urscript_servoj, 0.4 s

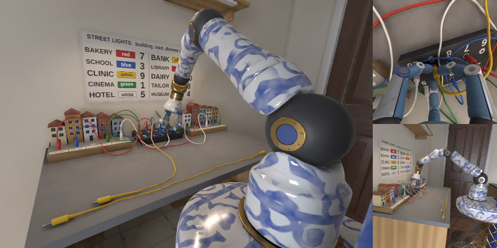R joints 3 49 -20 71 31 59 -76, 659 -98 49, 17 16 -97, 68 69 23, 13, tips 0 -13 141, 13 5 132, -15 6 132. Torso joints 493. Base. Camera -41 297 279, 79 -57 -25, -57 -82 4
servoj([0.0510, 0.8504, -0.3409, 1.2364, 0.5421, 1.0271, -1.3294])
rq_move(231)
set_thumb([0.000, -0.013, 0.141])
set_index([0.013, 0.005, 0.132])
set_middle([-0.015, 0.006, 0.132])
set_torso([0.493])
set_base([0.000, 0.000, 0.0000])

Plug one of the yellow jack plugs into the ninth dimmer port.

servoj([-0.0868, 0.8568, -0.4515, 1.1906, 0.3962, 1.0490, -1.1682])
rq_move(201)
set_thumb([0.000, -0.021, 0.134])
set_index([0.020, 0.011, 0.133])
set_middle([-0.021, 0.011, 0.132])
set_base([0.000, 0.000, 0.0001])
